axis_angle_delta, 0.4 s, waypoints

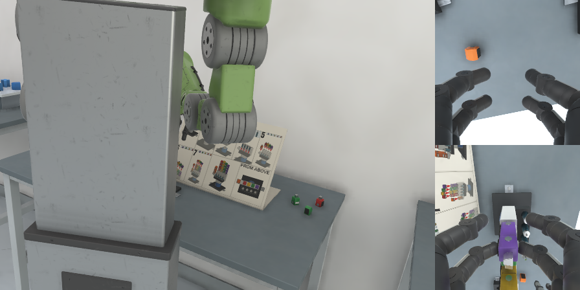R 497 -2 977, 1 1 -100, -93 37 -1, 42, tips 19 -29 146, 18 29 147, -18 18 144, -18 -17 144. L 512 283 869, 0 0 -100, -61 -80 0, 39, tips 18 27 146, 18 -27 146, -18 -27 146, -18 27 146. Base. Camera -749 -250 1442, 93 7 -35, 11 -99 9

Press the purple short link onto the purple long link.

right position: 0.0 -0.1 -1.0; rotation: -0.67 0.74 -0.07 0.6; index: 0.0 0.0 0.0; middle: 0.0 -1.9 -0.8; ring: 0.0 1.9 -0.7
left position: 0.1 0.0 -0.1; rotation: -0.38 0.92 -0.07 0.1; gripper: 3.9; index: 0.0 0.0 0.0; middle: 0.0 0.0 0.0; ring: 0.0 0.0 0.0
base: 0.0 0.0 0.0
